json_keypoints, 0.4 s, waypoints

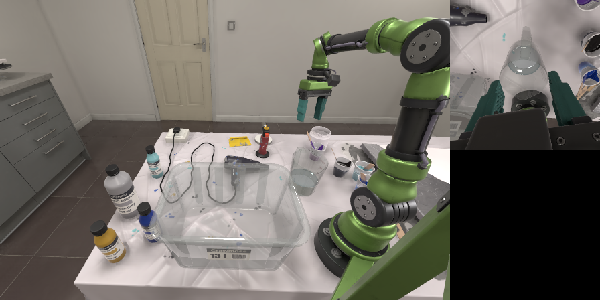R 282 -193 269, -11 10 -99, -47 -88 -4, 60. Camera 44 440 562, 59 -55 -59, -68 -73 0
{"arm": {"points": [294.4, -204.8, 387.7, 300.2, -157.7, 270.5, 262.9, -228.4, 267.5]}}

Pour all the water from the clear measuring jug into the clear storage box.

{"arm": {"points": [297.8, -209.5, 323.6, 305.3, -162.3, 206.5, 253.2, -223.0, 206.0]}}
